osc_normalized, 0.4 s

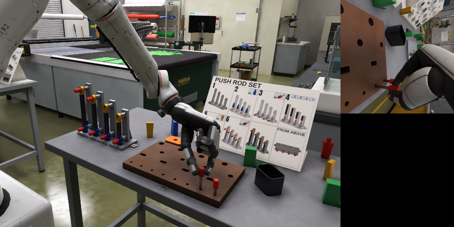R 547 -262 67, -53 -37 -77, 58 -82 0, 1, tips 21 50 177, 23 81 178, 9 63 90, -14 60 80, -31 59 73. Base. Camera -53 -539 462, 79 51 -33, 55 -83 2

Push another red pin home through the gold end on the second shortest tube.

[-0.002, 0.001, 0.195, 0.000, 0.000, 0.000, 1.00, 0.000, 0.000, 0.000, 0.000, 0.000, 0.000, 0.000, 0.006, -0.002, -0.005, 0.010, -0.003, 0.000, 0.000, 0.000, 0.000, 0.000, 0.000]
